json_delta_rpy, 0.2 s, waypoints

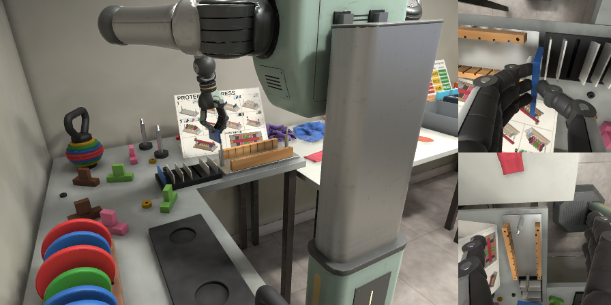R 454 -305 262, 1 0 -100, -100 -2 -1, 126, tips 0 -75 145, 23 74 147, 0 74 147, -23 74 147. L 486 108 189, 3 -12 -99, 2 99 -12, 2, tips 0 10 144, 23 -9 146, 0 -9 147, -23 -9 146. Base. Camera -518 506 548, 84 -38 -39, -43 -90 -4

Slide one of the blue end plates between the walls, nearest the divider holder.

{"right": {"position": {"x": -0.2, "y": -0.3, "z": -0.7}}, "left": {"position": {"x": 1.6, "y": -47.1, "z": -3.7}, "rotation": {"roll": -0.4, "pitch": 0.2, "yaw": 0.0}, "grip": 0.00, "thumb": {"thumb_x": 0.0, "thumb_y": -28.8, "thumb_z": -17.9}, "index": {"index_x": 0.0, "index_y": 16.1, "index_z": -8.0}, "middle": {"middle_x": 0.0, "middle_y": 17.4, "middle_z": -8.1}, "ring": {"ring_x": 0.0, "ring_y": 15.9, "ring_z": -7.8}}, "base": {"forward": -0.1, "left": 0.0, "turn_left": 0.0}}
